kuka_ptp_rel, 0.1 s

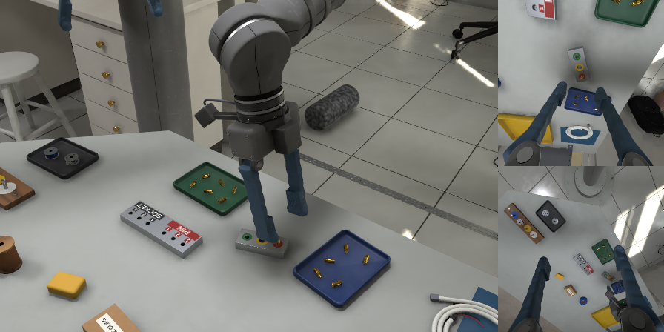R joints 103 38 -83 121 -114 120 -143, 399 -115 1089, 0 0 -100, -12 99 0, 124. L joints 78 7 -87 57 96 -100 113, 690 56 869, 21 12 -97, -51 86 0, 56. Camera 1165 -156 1340, -76 26 -59, 33 95 0

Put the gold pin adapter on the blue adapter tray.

L: PTP_REL {A1 -0.62, A2 -0.24, A3 -0.12, A4 -0.65, A5 -0.80, A6 0.92, A7 -0.56}
L: GRIP(16.1)
